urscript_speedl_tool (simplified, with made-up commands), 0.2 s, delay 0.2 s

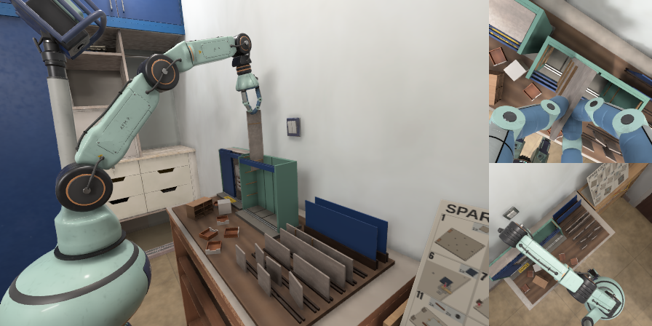R 35 -14 968, 14 98 16, 53 6 -84, 0, tips 0 -10 147, 5 5 145, -5 5 146. Base. Camera 476, -2 21 98, 100 8 0

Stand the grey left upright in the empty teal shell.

speedl(in_tool([-0.003, 0.008, 0.156, 0.01, -0.37, 0.02]), a=5)
rq_move(237)
set_thumb([0.000, 0.000, 0.000])
set_index([0.000, 0.000, 0.000])
set_middle([0.000, 0.000, 0.000])
set_base([0.000, 0.000, 0.00])
